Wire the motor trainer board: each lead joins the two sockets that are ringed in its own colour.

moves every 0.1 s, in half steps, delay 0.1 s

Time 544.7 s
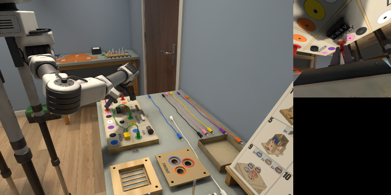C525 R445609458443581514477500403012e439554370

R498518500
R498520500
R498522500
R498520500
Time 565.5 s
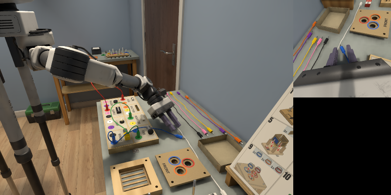C525 R528611408558562446432500427028e447534375

R498516500
R500508500
hold
hold
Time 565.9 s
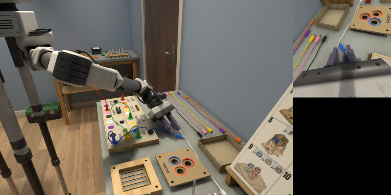C525 R528614408558562447432500427028e447535375

hold
R500500498500502500500
R504502496500506500500
R506504494500512500500
R506506494500514500500
R506508494500512500500
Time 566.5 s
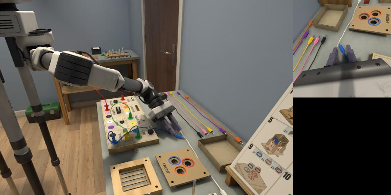C525 R529614407554562443428500431028e449537377

R506508496
R504510496
R504510496
R504512496
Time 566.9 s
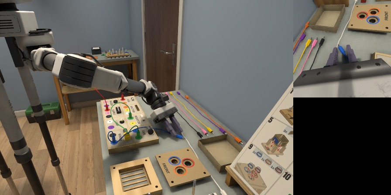C525 R530616406552562441425500434028e449539378

R502512498
R500512498
R500510500
R500512500
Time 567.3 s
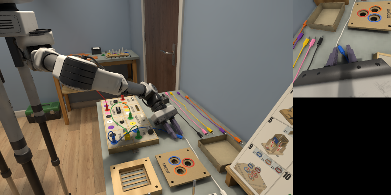C525 R530618405552562441425500433028e450540378

R500500500
hold
hold
hold
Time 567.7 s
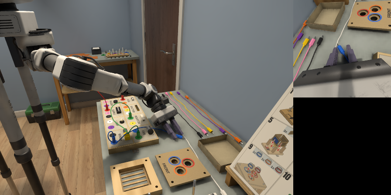C525 R530618405552562441425500433028e450540378

hold
hold
R500500500500500500472
hold
hold
R502500500500502500500
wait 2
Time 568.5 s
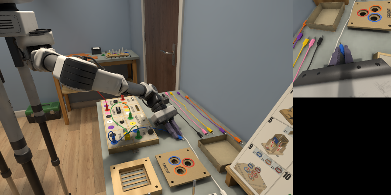C525 R530618405552562441425500434012e450540378

hold
R498484500
R496460500
R492436500506496506500
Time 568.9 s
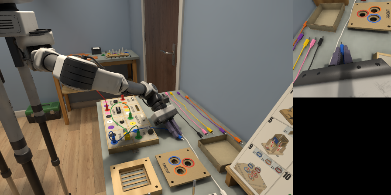C525 R530615405552562441425500434012e449538377

R488426499515492513500
R484422499521488519500
R480428501523488523500
R476432503523486527500
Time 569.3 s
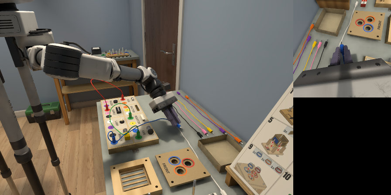C525 R527599406548575454430500428012e440527371

R472436501523486527500
R466440502523486527500
R462444504523486527500
R458450506523486529500
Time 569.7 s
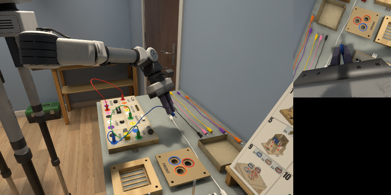C525 R520586406536589471438500421012e431519366

R454456506521486529500
R450462506521488529500
R448468506519488531500
R448476506517486531500
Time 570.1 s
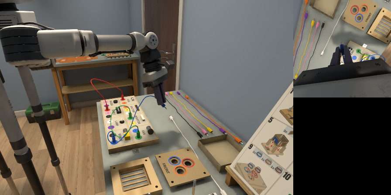C525 R510578408519598488446500416012e425517364

R450484508517484531500
R450492506517486531500
R450500506518486533500
R452508506516486533500
